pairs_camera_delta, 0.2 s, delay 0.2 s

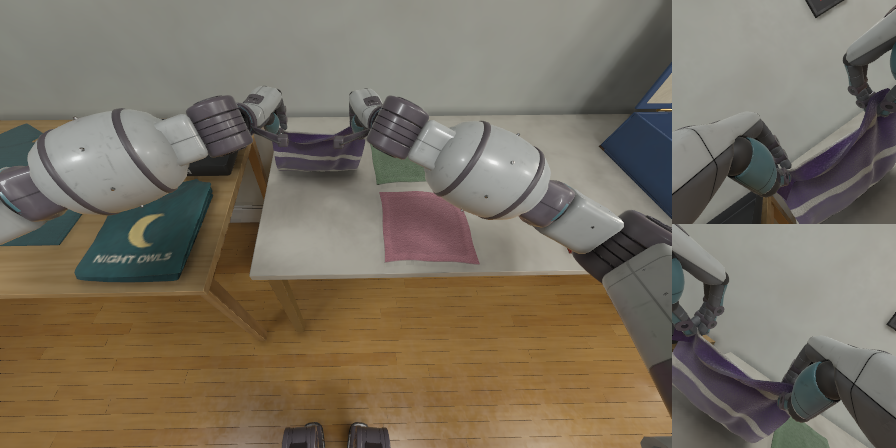R 53 -248 660, -7 13 99, -12 -99 12, 0, tips 19 52 151, 26 68 154, 6 67 154. L -148 -252 656, 7 12 99, -11 99 -11, 0, tips 19 -51 152, 28 -70 155, 5 -66 154. Base. Head 0 54. Camera 624, 0 -58 -81

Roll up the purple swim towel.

R: position x=+0 y=+60 z=+4 rotation rx=-1.2 ry=+0.4 rz=-0.3 thumb thumb_x=+7 thumb_y=+31 thumb_z=-15 index index_x=+3 index_y=-22 index_z=-10 middle middle_x=+0 middle_y=-10 middle_z=-5 | L: position x=+0 y=+60 z=+5 rotation rx=-1.1 ry=-0.1 rz=+0.1 thumb thumb_x=+7 thumb_y=-33 thumb_z=-16 index index_x=+1 index_y=+25 index_z=-12 middle middle_x=+1 middle_y=+11 middle_z=-5 | base forward=+0 left=+0 turn_left=+0.0 | head pan=+0.0 tilt=+0.1
